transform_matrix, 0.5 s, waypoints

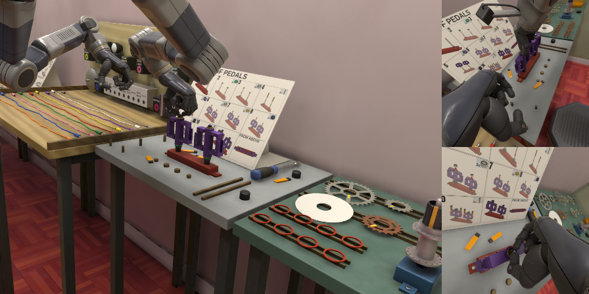R 463 51 132, 0 0 -100, 66 -75 0, 0, tips 17 35 106, 19 55 108, 7 45 66, -10 42 59, -22 41 53. L 368 264 179, -32 -34 -88, -72 69 0, 14, tips 18 -27 106, 17 -67 108, 6 -44 74, -10 -40 66, -21 -39 60. Base. Camera -260 -757 390, 72 63 -30, 68 -73 9
right matrix: 0.749 0.662 0.000 0.463 0.662 -0.749 0.003 0.051 0.002 -0.002 -1.000 0.132; gripper: 0.000; thumb: 0.017 0.035 0.106; index: 0.019 0.055 0.108; middle: 0.007 0.045 0.066; ring: -0.010 0.042 0.059; little: -0.022 0.041 0.053
left matrix: -0.608 -0.725 -0.324 0.368 -0.642 0.689 -0.336 0.264 0.467 0.004 -0.884 0.179; gripper: 0.014; thumb: 0.018 -0.027 0.106; index: 0.017 -0.067 0.108; middle: 0.006 -0.044 0.074; ring: -0.010 -0.040 0.066; little: -0.021 -0.039 0.060
base: 0.000 0.000 0.000

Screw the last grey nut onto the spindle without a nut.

right matrix: 0.992 -0.126 -0.001 0.462 -0.126 -0.992 -0.001 0.054 -0.001 0.001 -1.000 0.131; thumb: 0.020 0.050 0.097; index: 0.022 0.041 0.098; middle: 0.007 0.045 0.065; ring: -0.010 0.043 0.057; little: -0.021 0.041 0.053
left matrix: -0.608 -0.725 -0.324 0.369 -0.642 0.689 -0.336 0.264 0.467 0.004 -0.884 0.179; index: 0.018 -0.067 0.108
base: 0.000 0.000 0.001
